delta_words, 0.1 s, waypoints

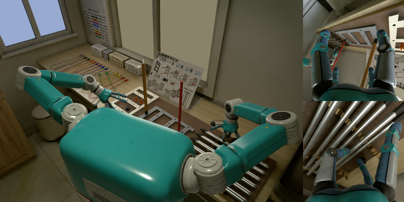R 370 858 785, 0 100 -1, 70 1 71, 27, tips 0 -21 123, 92 0 112, 0 20 123, -92 0 112. L -211 755 957, 74 66 -14, -56 72 41, 126, tips 0 73 123, 73 0 123, 0 -73 123, -73 0 123. Base. Camera 946, -2 61 80, 100 3 0

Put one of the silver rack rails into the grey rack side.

R left 2 down 27t500500499i504500496m500500500r496500496 L up 1 away 1 tipaway 0t500500500i499500500m500500500r501500500 B500500501
